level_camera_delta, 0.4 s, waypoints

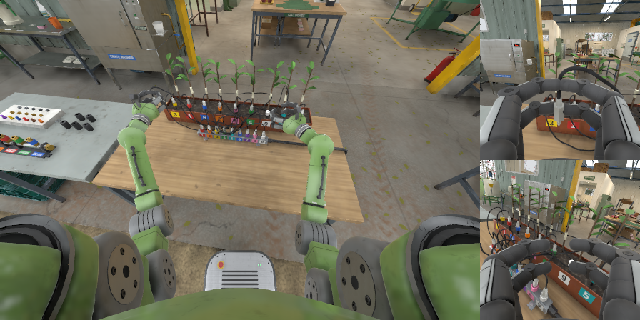R 167 454 588, -47 7 88, 85 -23 47, 24, tips 18 -20 131, 18 20 130, -18 20 131, -18 -20 131. L -375 411 636, 2 -4 100, 100 2 -2, 0, tips 19 5 129, 18 -5 130, -18 -12 130, -18 10 127. Base. Head 0 55. Camera 1520, 0 82 57, 100 0 0

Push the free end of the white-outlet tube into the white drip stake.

R528504514504498450500t500499500i500501500m500500500r500499500 L492498491501498501500t500477479i500535463m500535469r500469474 B500500500
